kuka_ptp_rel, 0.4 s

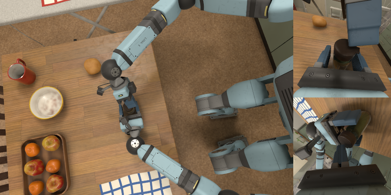R joints 57 39 -66 82 -71 76 -144, 624 -191 121, -24 67 -71, -17 -74 -65, 0. L joints 45 -3 -58 52 115 -45 93, 642 -195 57, 0 -98 -21, -100 0 -1, 59. Torso joints 277. Camera 583 -34 920, -3 -21 -98, -98 21 -1

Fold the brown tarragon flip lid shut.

R: PTP_REL {A1 2.98, A2 2.31, A3 2.04, A4 0.04, A5 2.61, A6 4.61, A7 0.76}
R: GRIP(40.0)
L: PTP_REL {A1 -0.03, A2 -0.06, A3 0.07, A4 -0.10, A5 -0.01, A6 -0.03, A7 -0.17}
L: GRIP(93.7)
